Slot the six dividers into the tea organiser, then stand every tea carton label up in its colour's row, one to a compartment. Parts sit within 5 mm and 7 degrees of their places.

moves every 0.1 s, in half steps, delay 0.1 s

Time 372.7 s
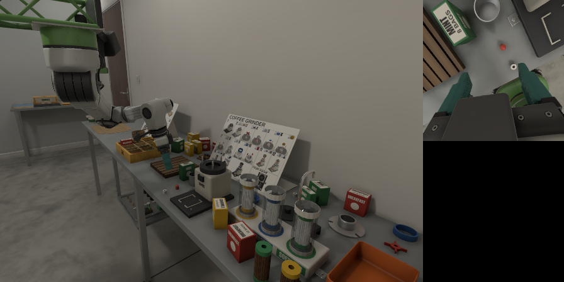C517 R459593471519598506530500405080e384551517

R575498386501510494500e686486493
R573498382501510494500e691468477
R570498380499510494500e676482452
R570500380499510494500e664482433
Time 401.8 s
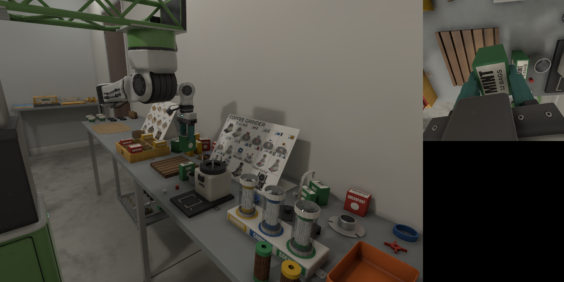C517 R470578519500600500570500428049e391524503

R393500575500506500500e454486440
R393500575e463486449
R393498577502506502500e472484461
R393498577502506502500e481488472
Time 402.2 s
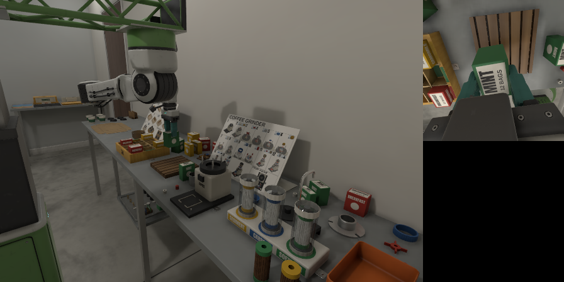C517 R447578536501600500567499426049e380521489

R393498575502506500500e488494479
R393500573500504500500e493492489
R397500573500504502500e498490498
R405502570502506502500e503494506
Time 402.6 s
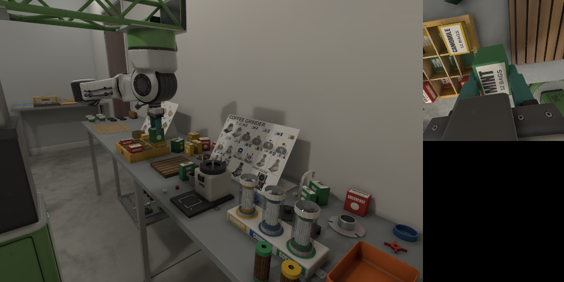C517 R424578552501600499564499423049e377519484

R429510553e505498510
R455518533
R482514516
hold
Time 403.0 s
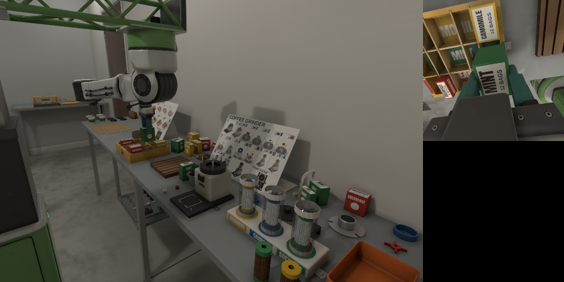C517 R411581562500600500562500422049e377519486

hold
hold
hold
R498526500500502500500
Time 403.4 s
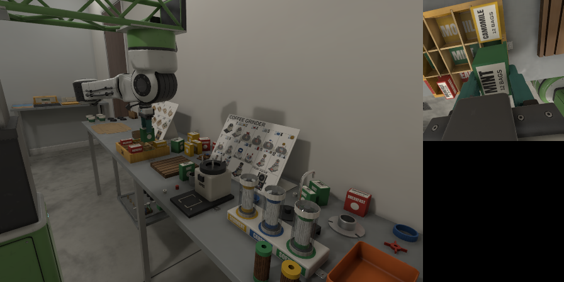C517 R411581562500600501562500422049e378519486

R498552498
R498560498
R500552498
R500554500
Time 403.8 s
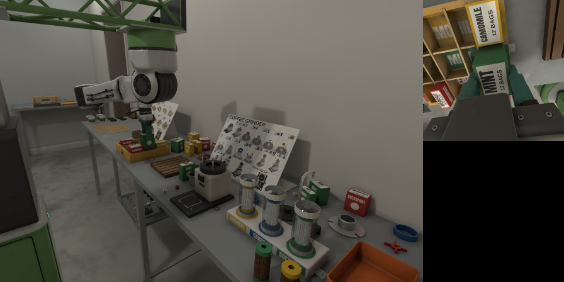C517 R410591562500600500562500421049e378524486

R500558500e508528503
R500552500e509524505
R500540500e506518501
R500524500
